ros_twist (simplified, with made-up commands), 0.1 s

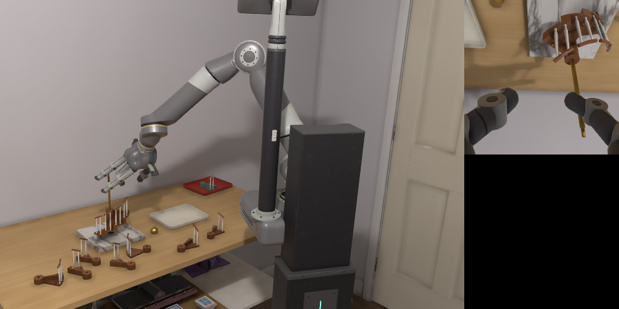R 407 518 243, 49 24 -84, -43 90 1, 52, tips 0 -39 176, 30 124 157, 0 37 178, -30 122 159. Base. Camera -1366 643 873, 92 -26 -29, -26 -96 4

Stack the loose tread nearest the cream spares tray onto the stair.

twist: {linear: {x: -0.022, y: -0.128, z: 0.087}, angular: {x: 0.03, y: 0.03, z: -1.42}}
gripper: {position: 0.052}
thumb: {thumb_x: 0.000, thumb_y: 0.000, thumb_z: 0.000}
index: {index_x: 0.000, index_y: 0.000, index_z: 0.000}
middle: {middle_x: 0.000, middle_y: 0.000, middle_z: 0.000}
ring: {ring_x: 0.000, ring_y: 0.000, ring_z: 0.000}
cmd_vel: {linear: {x: 0.000, y: 0.000}, angular: {z: 0.00}}
